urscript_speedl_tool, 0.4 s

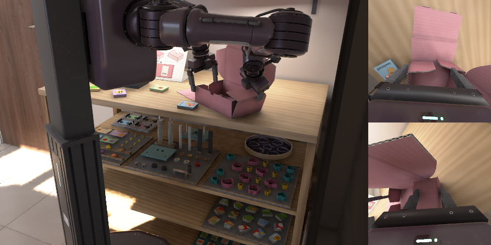R 265 417 1235, 21 74 64, 51 48 -72, 54. L 85 436 1396, 14 98 11, 80 -18 58, 110. Base. Camera 506, 0 40 92, 100 0 0

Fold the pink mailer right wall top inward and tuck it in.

speedl(in_tool([-0.012, -0.048, 0.020, 0.01, -0.01, 0.01]), a=5) # right
rq_move(130) # right
speedl(in_tool([0.000, 0.000, 0.000, 0.00, 0.00, 0.00]), a=5) # left
rq_move(0) # left
set_base([0.000, 0.000, 0.000])
